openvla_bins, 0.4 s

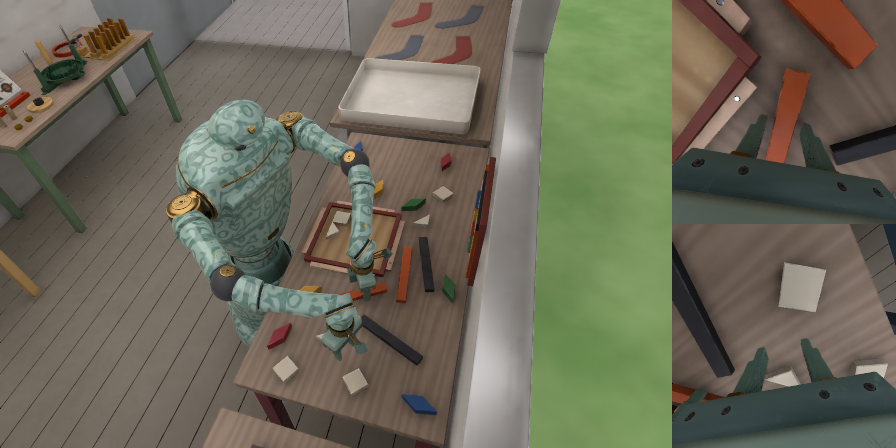R 25 351 1283, 9 67 73, -66 59 -46, 47. L 90 209 1449, 9 67 74, 23 71 -67, 47. Base. Camera 1242, -9 -67 -74

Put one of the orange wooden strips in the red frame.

128 128 128 128 128 128 109 128 128 128 127 127 129 43 128 128 128
